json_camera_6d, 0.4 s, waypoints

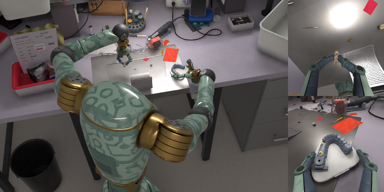R 160 -108 1512, -51 -20 84, 79 -51 36, 74, tips 0 -43 97, 0 42 98. L -82 -141 1498, 5 63 78, 97 16 -20, 3, tips 0 7 96, 0 -7 96. Camera 1904, -6 -63 -78
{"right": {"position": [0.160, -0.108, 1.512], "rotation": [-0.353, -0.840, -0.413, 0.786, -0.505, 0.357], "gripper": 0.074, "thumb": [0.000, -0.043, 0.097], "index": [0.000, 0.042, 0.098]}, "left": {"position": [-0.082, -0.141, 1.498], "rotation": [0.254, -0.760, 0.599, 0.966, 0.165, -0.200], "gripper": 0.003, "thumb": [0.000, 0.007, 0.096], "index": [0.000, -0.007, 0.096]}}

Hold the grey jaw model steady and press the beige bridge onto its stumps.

{"right": {"position": [0.161, -0.108, 1.513], "rotation": [-0.355, -0.838, -0.413, 0.785, -0.507, 0.354], "gripper": 0.058, "thumb": [0.000, -0.023, 0.098], "index": [0.000, 0.014, 0.097]}, "left": {"position": [0.037, -0.149, 1.492], "rotation": [-0.177, -0.760, 0.625, 0.983, -0.173, 0.068], "gripper": 0.000, "thumb": [0.000, -0.007, 0.087], "index": [0.000, 0.015, 0.082]}}
